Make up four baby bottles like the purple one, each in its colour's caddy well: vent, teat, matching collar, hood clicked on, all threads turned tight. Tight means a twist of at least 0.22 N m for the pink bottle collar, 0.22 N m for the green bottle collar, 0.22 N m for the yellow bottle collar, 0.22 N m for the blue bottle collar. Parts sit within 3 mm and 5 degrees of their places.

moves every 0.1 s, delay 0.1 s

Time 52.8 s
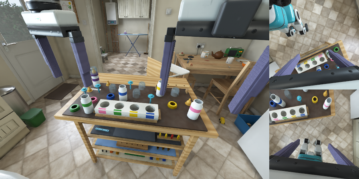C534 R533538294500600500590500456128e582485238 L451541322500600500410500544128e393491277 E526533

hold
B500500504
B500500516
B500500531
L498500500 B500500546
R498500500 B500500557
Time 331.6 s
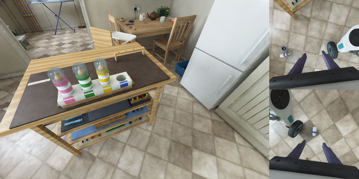C547 R598718218500600500592500540076e618581196 L402713231500600500600500500069e373577215 E500546

R501520500e500520500 L500520500e500520500
R501519500e500520500 L500519500e499519500
R500520500e500520500 L500520500e500520500
R500520500e500520500 L500520500e500519500
R500519500e500520500 L501519500e500519500
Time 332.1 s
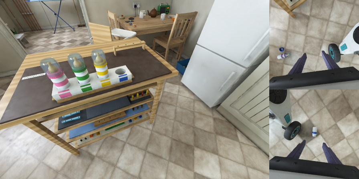C547 R598718218500600500592500540076e618580196 L402713231500600500600500499069e373576215 E500546

R500518500e501519500 L500518500e499519500
R500520500e500521500 L499520500e500520500
R500521500e500521500 L500521500e500521500
R500520500e500521500 L500520500e500520500
R500519500e501520500 L500519500e499519500
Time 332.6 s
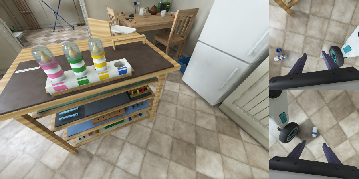C547 R598717218500600500592500540076e618580196 L402712231500600500600500499069e373576215 E500546

R500521500e500521500 L500521500e500521500
R500521500e500521500 L500521500e500521500
R500521500e499522500 L500522500e500521500
R500521500e500521500 L500521500e500521500
R500521500e500522501 L500521500e500521500
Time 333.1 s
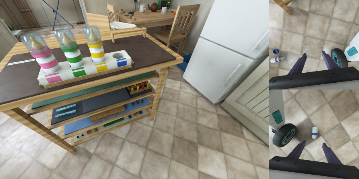C547 R598717218500600500592500540076e618581196 L402712231500600500600500499069e373577215 E500546

R500520500e500520500 L500520500e500520500
R500520500e500521500 L500521500e500520500
R500521500e500521500 L500521500e500521500
R500521500e500522500 L500521500e500521500
R500521500e500521500 L500520500e500520500
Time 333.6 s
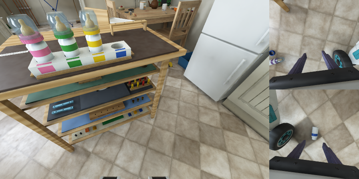C547 R598717218500600500592500540076e618580196 L402712231500600500600500499069e373576215 E500546

R500520500e500520500 L500520500e500520500
R500519500e500519500 L500519500e499519500
R500519500e500520500 L500519500e500520500
R500520500e500520500 L500520500e500520500
R500520500e500520500 L500520500e500520500
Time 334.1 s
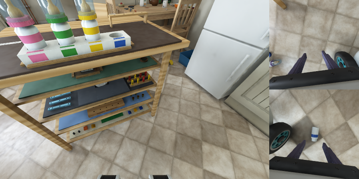C547 R598717218500600500592500540076e618581196 L402712231500600500600500499069e373577215 E500546

R500520500e500521500 L500520500e500520500
R500520500e500521500 L500520500e500520500
R500519500e501520500 L500519500e499519500
R500516500e503517500 L500516500e498517500
R501512500e503514499 L500513500e497513500
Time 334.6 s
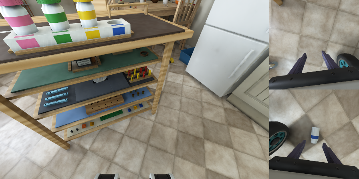C547 R598716218500600500592500540076e619580196 L402711231500600500600500499069e373576215 E500546

R500509500e501509499 L500509500e499509500
R499505500e500506500 L500505500e500505500
Re500502501
R500501500
hold
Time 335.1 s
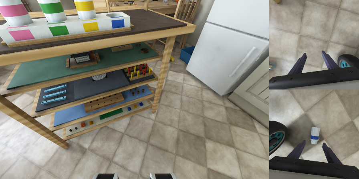C547 R598715218500600500592500540076e620579196 L402710231500600500600500499069e372576215 E500546

hold
hold
R500504500501500500500
R500508500502500501500
R501515500504499502500e488510492
R502520500506498502500e484514490
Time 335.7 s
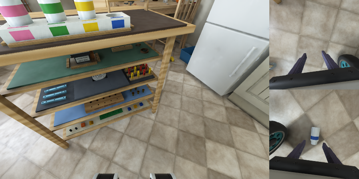C547 R598718218499600502592500540076e617582194 L402711231500600500600500499069e373576215 E500546

R501522499506499502500e484516494
R501523501507499503500
R501523500507499503500
R501522501506499502500
R500522501504499502500
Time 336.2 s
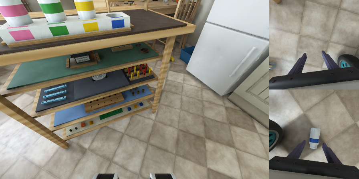C547 R599730218493599514591500543076e608591195 L402710231500600500600500499069e372576216 E500546

R499523502503499501500
R499521503
R498519503
R499516503
R499512503
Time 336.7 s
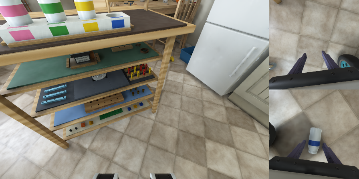C547 R598741220492598518590500544076e600601203 L402710231500600500600500499069e372576215 E500546

R500508502
R500505501
hold
hold
R501500500500500500464
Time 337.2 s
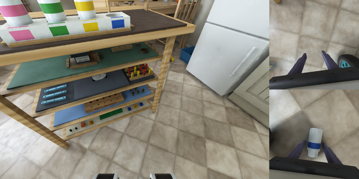C547 R598745220492598518590499543076e597604206 L402711231500600500600500499069e372576215 E500546

hold
hold
hold
hold
hold
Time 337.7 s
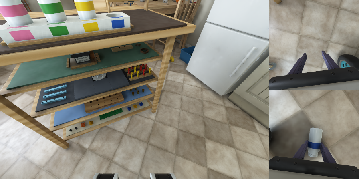C547 R598745220492598518590499543053e597604206 L402711231500600500600500499069e372576215 E500546

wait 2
R499497499
R499492499
R501484499
R500478500
R500475501
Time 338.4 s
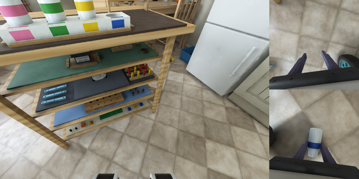C547 R598741220492598518590499543053e601600202 L402711231500600500600500499069e372576215 E500546

R500475501
R500478501
R500483501
R500489500
R500494500
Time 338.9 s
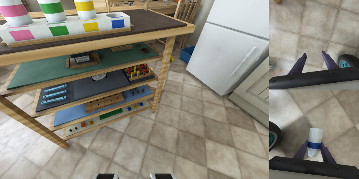C547 R598729220492598518590499544053e609589193 L402711231500600500600500499069e372576215 E500546

hold
R500499500
hold
R500500500
hold
R500498500 L500498500
R500495500e499495499 L500495500e500495500
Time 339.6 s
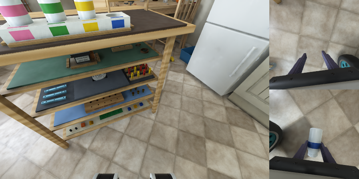C547 R598727220492598518590500543053e610588192 L402711231500600500600500499069e372576215 E500546

R500491500e498491500 L500491500e501491500
R500488500e498488500 L500488500e501488500
R500485500e499485500 L500485500e500485500
R500481500e500481500 L500482500e500481500
R500478499e501478500 L500478500e499478500
